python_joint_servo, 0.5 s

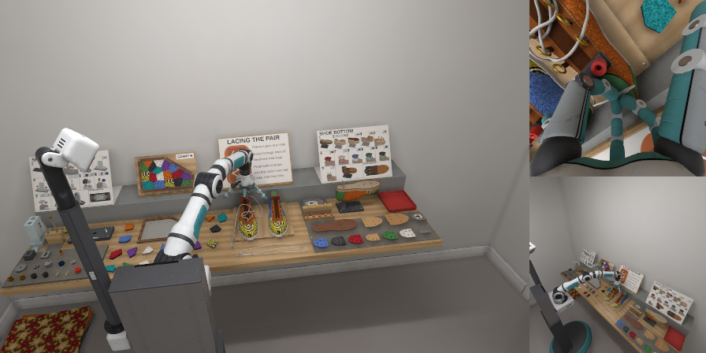R joints 24 61 46 4 74 -18, 729 -281 121, 2 6 -100, 99 -12 1, 2, tips 0 -12 133, 113 -37 129, 8 8 134, -4 3 135, -113 -36 129. Torso joints 693. Base. Camera -833 -279 1203, 85 -6 -53, -10 -99 -5
arm.servo_j([0.421, 1.057, 0.797, 0.069, 1.295, -0.321])
arm.gripper.move(0.002)
arm.move_thumb(0.000, -0.012, 0.133)
arm.move_index(0.113, -0.037, 0.129)
arm.move_middle(0.008, 0.008, 0.134)
arm.move_ring(-0.004, 0.003, 0.135)
arm.move_little(-0.113, -0.036, 0.129)
torso.move(0.693)
base.move(0.000, 0.000, 0.000)

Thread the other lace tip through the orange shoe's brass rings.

arm.servo_j([0.421, 1.048, 0.799, 0.070, 1.307, -0.321])
arm.gripper.move(0.000)
arm.move_thumb(0.000, -0.007, 0.129)
arm.move_index(0.103, -0.033, 0.138)
arm.move_middle(0.003, 0.004, 0.130)
arm.move_ring(0.000, 0.000, 0.130)
arm.move_little(-0.102, -0.033, 0.139)
base.move(0.000, 0.000, 0.001)
